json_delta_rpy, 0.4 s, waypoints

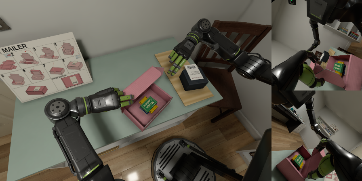R 483 -159 1010, 10 56 -82, -26 81 52, 83, tips 15 -2 125, 24 96 126, 6 96 126, -9 40 66, -21 39 60. L 529 124 1010, 5 -63 -77, 61 63 -48, 62, tips 15 -8 124, 24 -85 126, 6 -86 125, -10 -41 66, -21 -39 59. Base. Camera 344 233 1471, 35 -35 -87, -71 -71 0

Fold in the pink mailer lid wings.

{"right": {"position": {"x": 37.5, "y": 18.9, "z": 5.2}, "rotation": {"roll": 1.6, "pitch": -9.4, "yaw": 11.4}, "grip": 0.82, "thumb": {"thumb_x": 0.0, "thumb_y": 2.3, "thumb_z": 0.0}, "index": {"index_x": 0.0, "index_y": -2.5, "index_z": 0.0}, "middle": {"middle_x": 0.0, "middle_y": -2.4, "middle_z": 0.0}, "ring": {"ring_x": 0.0, "ring_y": 0.0, "ring_z": 0.1}, "little": {"little_x": 0.2, "little_y": 0.4, "little_z": -0.3}}, "left": {"position": {"x": 0.4, "y": -0.1, "z": -1.2}, "rotation": {"roll": 0.1, "pitch": -0.1, "yaw": -0.2}, "thumb": {"thumb_x": 0.2, "thumb_y": -0.2, "thumb_z": 0.0}, "index": {"index_x": -0.1, "index_y": 0.2, "index_z": -0.8}, "middle": {"middle_x": 0.0, "middle_y": 0.1, "middle_z": 0.7}, "ring": {"ring_x": 0.0, "ring_y": 0.0, "ring_z": 0.1}, "little": {"little_x": 0.4, "little_y": 0.0, "little_z": -0.5}}}
